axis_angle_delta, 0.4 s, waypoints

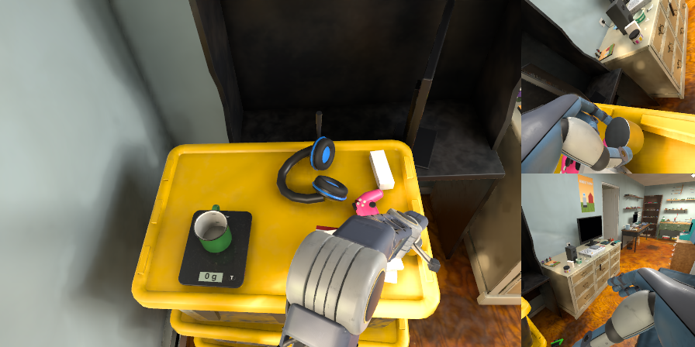R 508 -23 1403, -10 76 -65, 99 16 3, 81, tips 13 -10 103, 18 89 104, 3 90 105, -11 90 102. L 515 661 1086, 3 0 -100, -58 -81 -2, 24, tips 12 -14 104, 12 -65 106, 5 -36 54, -8 -34 49. Camera 274 219 1963, -12 60 -79, 99 4 -12

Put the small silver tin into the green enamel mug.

right position: 0.0 -0.1 0.0
left position: -3.1 0.3 7.7; rotation: 0.00 -0.93 0.37 5.7; gripper: 0.9; thumb: 0.1 -1.0 -0.1; index: 0.1 1.1 -0.1; middle: 0.0 0.0 0.0; ring: 0.0 -0.1 -0.1
